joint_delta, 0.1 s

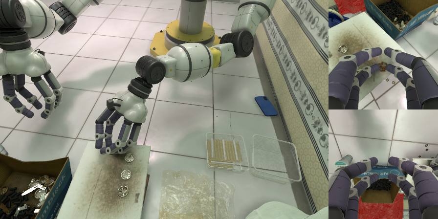R joints 69 43 -20 90 48 -104 -77, 914 -594 240, 24 1 -97, -4 100 0, 31, tips 29 -28 235, 29 28 235, -29 28 235, -29 -28 235. L joints 77 -15 -53 57 20 -56 107, 999 -324 148, 55 -45 -71, -63 -77 0, 5, tips 29 14 233, 29 -16 233, -29 -23 235, -29 21 235. Torso joints 20. Camera 1376 -85 806, -67 -4 -74, -8 100 2

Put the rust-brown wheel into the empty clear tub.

R500500500500500500500501t500500500i500500501m500500500r500500500 L500503502510500493500495t500490496i500514494m500521492r500480492
